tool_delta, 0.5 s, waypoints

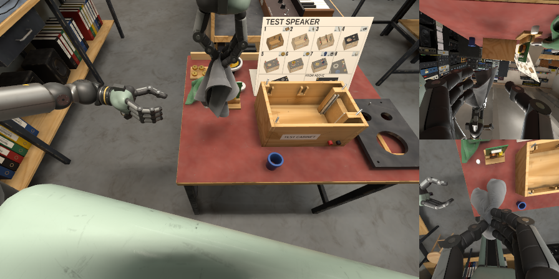R 23 233 363, 0 100 0, 100 0 -6, 3, tips 0 -11 143, 23 12 147, 0 9 148, -23 12 146. L -163 447 416, 99 16 -7, 7 0 100, 58, tips 0 39 145, 23 -37 146, 0 -37 146, -23 -37 147. Base. Camera 1404, 0 85 53, 100 0 0

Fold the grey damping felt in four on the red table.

R500500496500500500497t500502499i500500500m500494497r500500500 L500497509499493499501t500500500i500500500m500500500r500500500 B500500500
